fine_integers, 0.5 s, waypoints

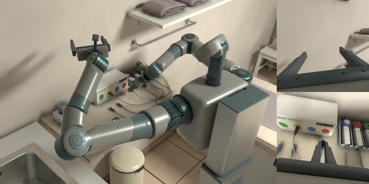R 585 50 963, 63 11 -77, 17 -99 -1, 12. L 530 349 1378, 93 -35 -9, -35 -94 3, 128. Camera -661 974 2020, 65 -51 -57, -60 -80 3
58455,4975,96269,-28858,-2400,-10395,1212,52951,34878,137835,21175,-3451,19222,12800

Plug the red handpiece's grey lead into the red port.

59190,4705,96694,-28866,-2394,-10427,10,52955,34958,137818,21185,-3428,19231,12800
